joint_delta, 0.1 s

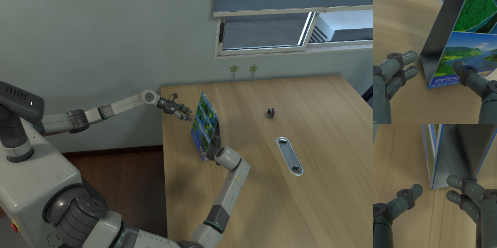R joints 43 51 -24 84 -94 69 -133, 667 -291 120, 39 55 -74, 77 -63 -7, 31, tips 0 -25 145, 12 24 146, -12 23 146. L joints 62 11 -40 59 -105 45 -118, 782 -66 138, 48 -73 -48, -73 -64 25, 45, tips 0 32 145, 12 -31 147, -12 -31 147. Torso joints 191. Camera 64 -637 1059, 53 43 -73, 63 -78 0

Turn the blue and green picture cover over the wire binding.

R460501532516510483496502t500500500i500501500m500502500 L481511503530476485616501t500501500i500500500m500500500
